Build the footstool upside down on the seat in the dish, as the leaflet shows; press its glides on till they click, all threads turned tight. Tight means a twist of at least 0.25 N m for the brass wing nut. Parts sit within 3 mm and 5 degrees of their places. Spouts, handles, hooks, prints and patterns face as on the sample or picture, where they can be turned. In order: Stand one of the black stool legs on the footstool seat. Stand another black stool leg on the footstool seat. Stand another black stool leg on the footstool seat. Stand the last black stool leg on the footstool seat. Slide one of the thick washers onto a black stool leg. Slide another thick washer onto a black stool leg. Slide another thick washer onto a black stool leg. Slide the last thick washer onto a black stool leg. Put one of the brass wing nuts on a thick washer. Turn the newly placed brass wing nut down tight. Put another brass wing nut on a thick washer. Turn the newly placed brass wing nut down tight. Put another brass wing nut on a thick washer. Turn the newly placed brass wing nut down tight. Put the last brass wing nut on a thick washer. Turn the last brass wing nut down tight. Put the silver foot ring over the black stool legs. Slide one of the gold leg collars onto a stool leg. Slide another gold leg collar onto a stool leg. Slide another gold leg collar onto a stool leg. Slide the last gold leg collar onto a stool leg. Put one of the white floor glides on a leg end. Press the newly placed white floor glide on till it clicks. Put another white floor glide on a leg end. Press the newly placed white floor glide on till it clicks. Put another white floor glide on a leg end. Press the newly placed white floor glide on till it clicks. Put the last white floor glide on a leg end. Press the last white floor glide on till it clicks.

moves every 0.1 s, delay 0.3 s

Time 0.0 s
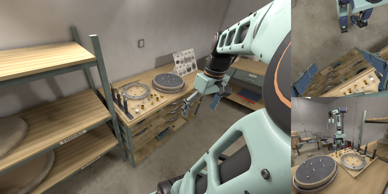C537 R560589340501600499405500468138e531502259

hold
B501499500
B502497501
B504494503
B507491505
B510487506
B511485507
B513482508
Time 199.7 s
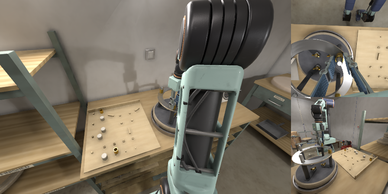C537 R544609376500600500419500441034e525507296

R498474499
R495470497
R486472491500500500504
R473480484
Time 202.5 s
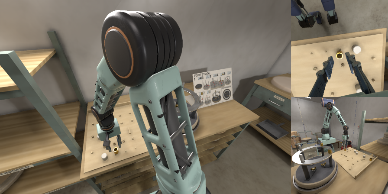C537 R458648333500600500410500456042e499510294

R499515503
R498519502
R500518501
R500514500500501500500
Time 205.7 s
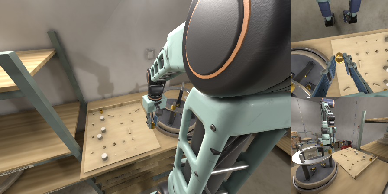C537 R513618350499600500410499456025e522502275

R552478525
R552478527
R552480528
R551481529
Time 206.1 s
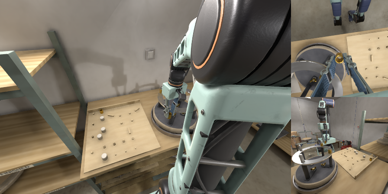C537 R537607359500600499410499456025e524503278

R551482531501499500500
R550484532
R547486531501500499500
R543488530
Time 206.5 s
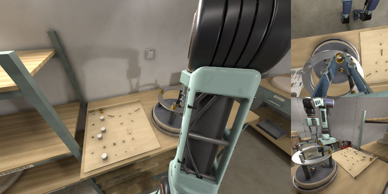C537 R556599370500600499410499456025e527505291

R534492525
R527495521
R518498514
R510500508
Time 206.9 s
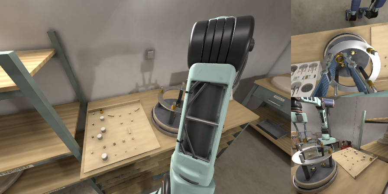C537 R579592384500600499410499456025e534512307

R504500504
hold
hold
hold
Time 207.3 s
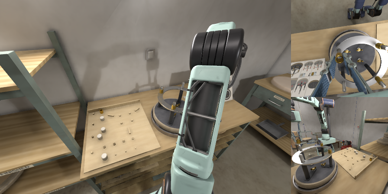C537 R585592389500600499410500456025e538518315

R500504499499500500500
R500508499
R500510500
R499509500
R499509500
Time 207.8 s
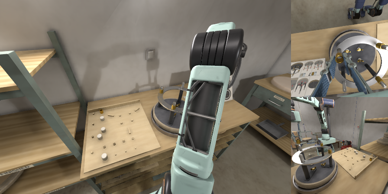C537 R585592390500600499410500456025e539518315

R500509500
R500512500
R500515500
R500518500
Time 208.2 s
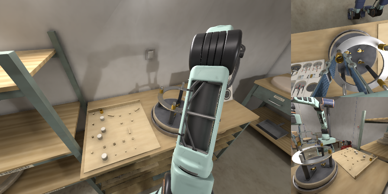C537 R585596390500600499410500456025e538518316

R500518500
R500515500
R500512500
R500507500
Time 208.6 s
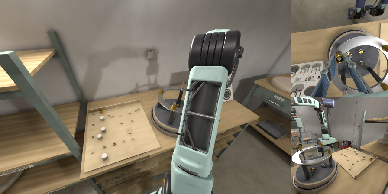C537 R585603390500600499410500456025e539519317

R500504500
hold
hold
R500502500499500500513
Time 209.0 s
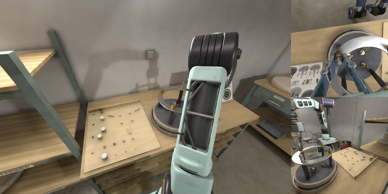C537 R585608390500600499410500456025e539520318

hold
hold
hold
R500493500
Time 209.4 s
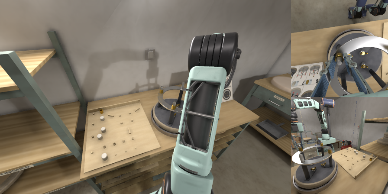C537 R585609390500600498410499456033e539520318

R500483500
R498473499
R493467500
R480469500501500500504
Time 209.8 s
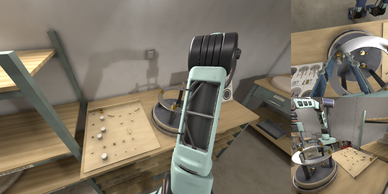C537 R585608390500600498410499456038e539520318

R461476500
R446485501501500501500
R440495503501500501500
R438503504502500501500
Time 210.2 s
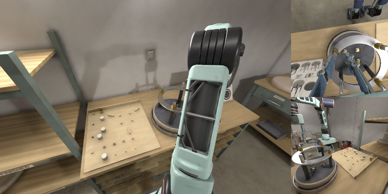C537 R579594389500600499410500456041e536517314

R436508504502500502500
R438511505502500502500
R438515507502500502500
R440517507503500502500
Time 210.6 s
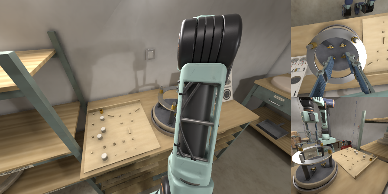C537 R553593391500600502410501456042e528512307

R440518508503500502500
R441520508503500502500
R441522509503500502500
R442522509504500502500e480505506
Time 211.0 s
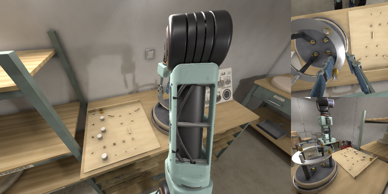C537 R530598393498600505410500456042e521510304

R442522509504500502500
R442523509504500502500
R443524510504500503500
R443524510503500503500
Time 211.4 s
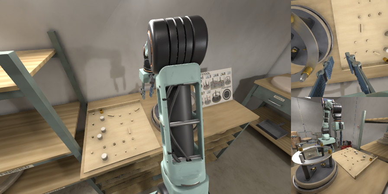C537 R501609398495599511410501456042e513512306

R443524510503500502500
R442525511504500502500
R443524510504500502500
R444524510503500502500
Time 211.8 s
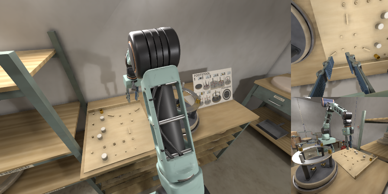C537 R479618401493599515410500456042e504517311

R444524510503500501500
R442525511503500501500
R442525511503499502500
R445524510
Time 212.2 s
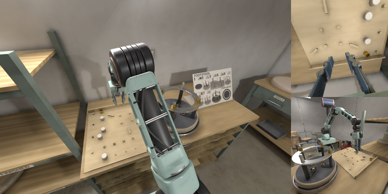C537 R451630406491598519410500457042e492526318

R448522509502500501500
R455519508
R464516507
R475511506
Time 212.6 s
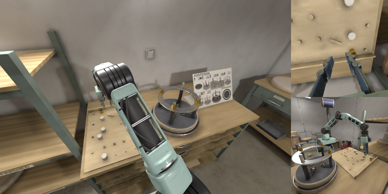C537 R429639410490597522410500456042e478540324

R484507503
R492504502
R497502501
hold
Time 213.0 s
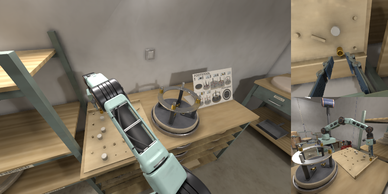C537 R412647413490597523410501456042e469556327

hold
R502507502
R503515503500500501500
R503521502
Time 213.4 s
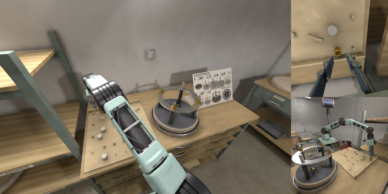C537 R411648413489597523410501456042e468558328

R501520501
R500516500
R500511500
hold
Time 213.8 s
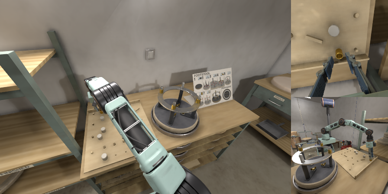C537 R412654414489597523410500456042e468560329

hold
R500500500
R500500500501500500460
R500500500501500500460
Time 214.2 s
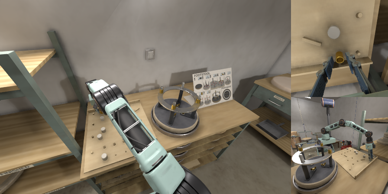C537 R412658414488597523410500456042e468562330

R500500500500500500460
R500500500500500500465
hold
hold
hold
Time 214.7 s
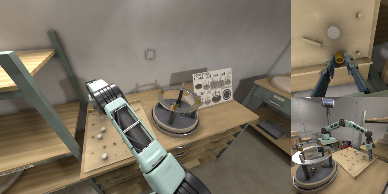C537 R411658414488596524410500456025e467562329

hold
hold
hold
R502489500
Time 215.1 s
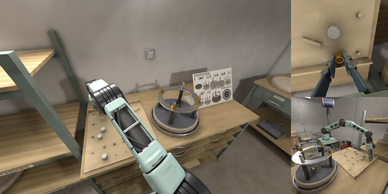C537 R411658414488596524410500456025e467562329

R507477500
R521467504
R535464508
R546465511499502500500
R552469511499504499500
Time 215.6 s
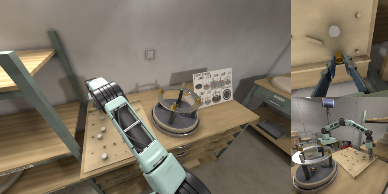C537 R413653414488596524410500456024e469558328

R556472512499505499500
R556474511499506500500e524476496
R557476510500506500500
R559476509500506499500
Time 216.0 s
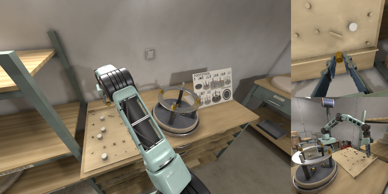C537 R431639418489596524409500459024e479544328

R560476509500507499500
R558478508499507499500
R558479506499507499500
R560478506500507500500
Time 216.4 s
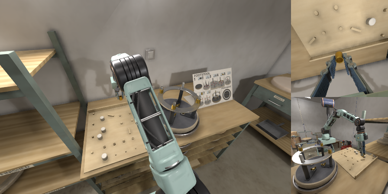C537 R453629422491596525406500466024e490534326

R561478506500507500500
R561479506500506500500
R559480506500506499500
R561479505499506499500
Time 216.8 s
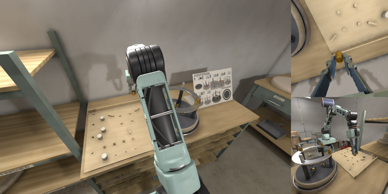C537 R482618426494597525403500477024e501527324

R560480504500505500500
R559481504500503500500
R560481503500502499500
R560482503
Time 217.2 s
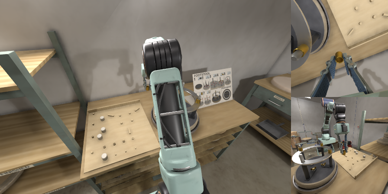C537 R509609428497597525401500486024e512524324

R560483503
R561482503
R559484502
R552487501
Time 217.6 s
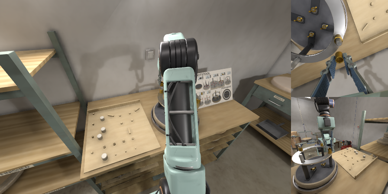C537 R534601429497597525401500489024e522524325

R544490501
R535493501
R522497501
R513499500
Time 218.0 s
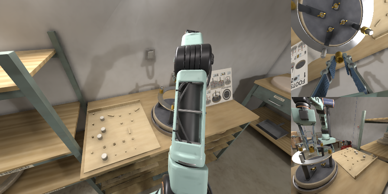C537 R560594430497597525401500490024e534528329

R506500500
hold
hold
hold
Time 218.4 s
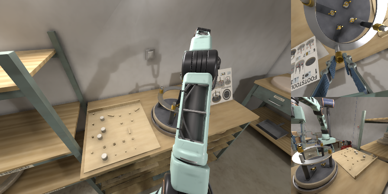C537 R570592430497597525401500490024e540532331

R500504501
R501508501
R501510501
R500509500
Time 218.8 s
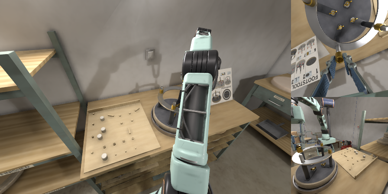C537 R571592430498597525401500490024e540532331

R500509500
R500509500
R500512500
R500514500
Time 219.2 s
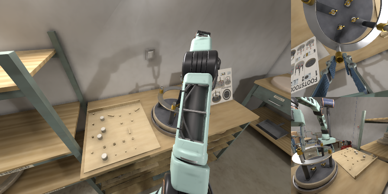C537 R572596431498597525401500490024e540532331

R500517500
R500519500
R500516500
R500511500
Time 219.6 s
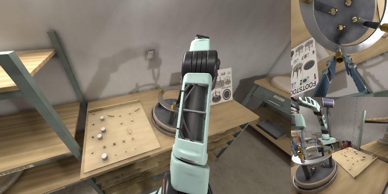C537 R572600431498597525401500490024e540532332

R500507500
R500504500
hold
hold
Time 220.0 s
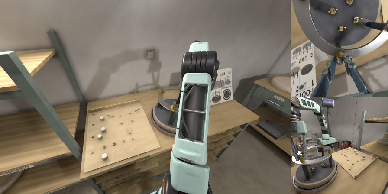C537 R572608431498597525401500490024e540533332

hold
hold
R500501500500500500513
hold
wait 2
